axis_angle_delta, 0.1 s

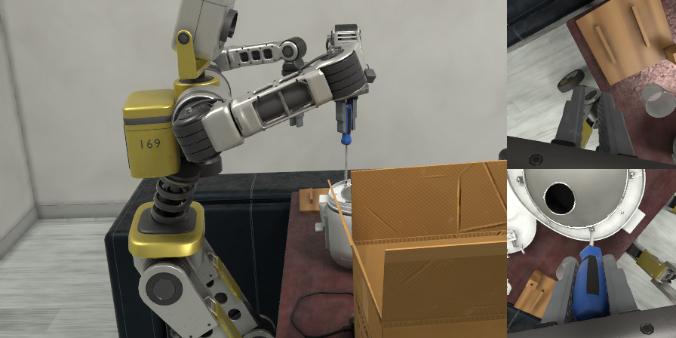R 381 48 322, -3 -3 -100, -75 -66 4, 24. L 290 391 243, -1 0 -100, 69 -73 0, 15. Base. Camera 128 -1618 817, 1 94 -33, 100 -4 -7

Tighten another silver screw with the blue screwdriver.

right position: -0.7 -0.5 -0.5; rotation: 0.10 -0.15 -0.98 17.8; gripper: 0.0
left position: 0.0 0.0 0.0
